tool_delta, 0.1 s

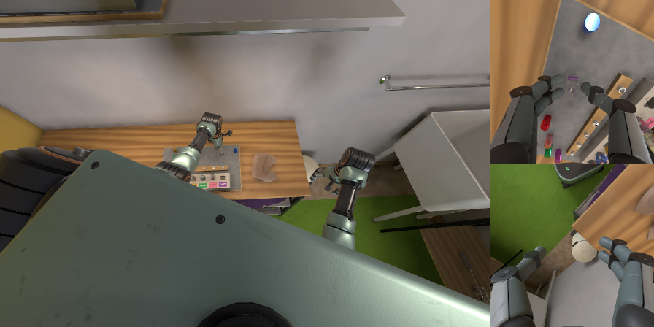R 341 703 234, 0 100 0, -76 0 65, 80, tips 0 -49 146, 12 48 146, -12 48 146. L -140 806 468, 0 100 0, 37 0 -93, 25, tips 0 22 145, 12 -20 147, -12 -20 147. Base. Head 22 64. Camera 865, 0 90 43, 100 0 0

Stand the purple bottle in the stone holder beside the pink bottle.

R500500500500500500501t500500500i500500500m500500500 L500500500500500500492t500496500i500505500m500505500 B500500500 E500500
